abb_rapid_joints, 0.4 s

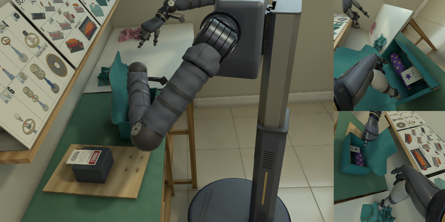R joints 38 73 -47 108 -69 40 116, 516 -265 254, 36 18 -91, 29 91 30, 72, tips 15 -12 123, 15 105 124, 6 44 75, -10 40 67, -21 38 60. L joints 34 41 -57 123 42 -63 -12, 438 72 155, 28 9 -96, -29 96 0, 70, tips 15 12 123, 16 -101 125, 6 -43 74, -10 -41 66, -22 -39 59. Torso joints 825. Base. Camera -121 1063 881, 32 -75 -58, -94 -33 -9
T_ROB_R: MoveAbsJ [38.0,73.0,-46.6,107.5,-69.1,39.5,116.1], vmax, fine, tool0;
T_ROB_R: g_MoveTo 71.8;
T_ROB_R: Set_thumb [15.1,-12.3,123.0];
T_ROB_R: Set_index [15.0,105.4,123.6];
T_ROB_R: Set_middle [6.3,43.6,74.6];
T_ROB_R: Set_ring [-9.7,39.6,66.9];
T_ROB_R: Set_little [-21.2,38.5,60.1];
T_ROB_L: MoveAbsJ [34.0,41.3,-57.4,122.6,41.7,-62.6,-12.4], vmax, fine, tool0;
T_ROB_L: g_MoveTo 69.5;
T_ROB_L: Set_thumb [15.1,12.1,123.0];
T_ROB_L: Set_index [15.5,-101.5,125.1];
T_ROB_L: Set_middle [6.5,-43.5,73.9];
T_ROB_L: Set_ring [-10.2,-40.5,65.7];
T_ROB_L: Set_little [-21.6,-38.9,59.4];
Set_torso [824.7];
Set_base [0.0,0.0,0.0];

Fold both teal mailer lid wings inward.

T_ROB_R: MoveAbsJ [41.2,66.9,-46.6,102.2,-67.5,48.2,109.6], vmax, fine, tool0;
T_ROB_R: g_MoveTo 51.3;
T_ROB_R: Set_thumb [15.1,0.1,124.8];
T_ROB_R: Set_index [14.9,87.4,125.7];
T_ROB_R: Set_middle [6.6,43.8,74.5];
T_ROB_R: Set_ring [-9.8,39.7,67.2];
T_ROB_R: Set_little [-21.3,38.5,59.8];
T_ROB_L: MoveAbsJ [34.7,45.1,-56.1,123.4,47.9,-60.1,-16.2], vmax, fine, tool0;
T_ROB_L: g_MoveTo 48.0;
T_ROB_L: Set_thumb [15.1,-4.7,124.5];
T_ROB_L: Set_index [15.5,-89.8,125.3];
T_ROB_L: Set_middle [6.5,-43.0,73.8];
T_ROB_L: Set_ring [-10.2,-40.6,65.2];
T_ROB_L: Set_little [-21.3,-39.0,59.4];
Set_base [0.3,0.0,0.0];
